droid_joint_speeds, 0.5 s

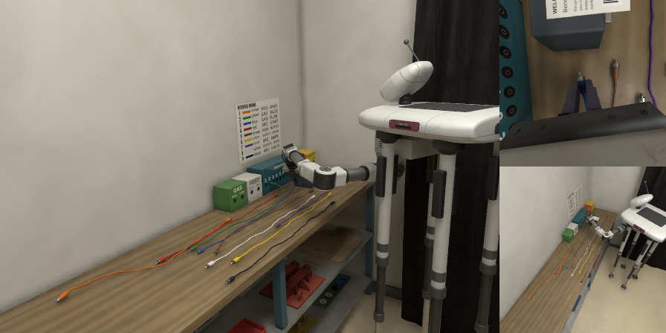R joints -93 92 81 106 70 79 41, 667 236 55, 24 -34 -91, -81 -58 0, 13. Torso joints 558. Base. Camera -928 1254 668, 88 -40 -26, -43 -90 -7

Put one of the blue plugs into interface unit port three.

[-0.09, 0.18, -0.05, 0.14, 0.09, -0.19, -0.80, 1.00, 0.000, 0.000, 0.000, 0.000]
